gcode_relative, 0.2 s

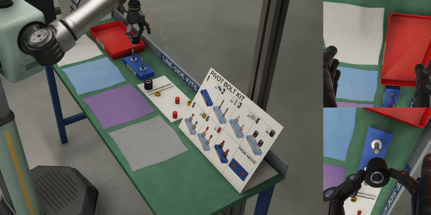R 643 -44 179, 0 0 -100, 99 16 1, 35, tips 0 -27 145, 23 84 143, 0 25 146, -23 78 145. L 597 303 220, -1 0 -100, 98 -20 -1, 126, tips 0 76 145, 23 -74 147, 0 -74 147, -23 -74 147. Base. Camera -494 -1448 1224, 52 56 -64, 73 -68 0

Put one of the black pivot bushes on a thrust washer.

T1 G91 G1 X-0.5 Y2.4 Z-2.1 A0.0 B0.0 C0.0 S20.5
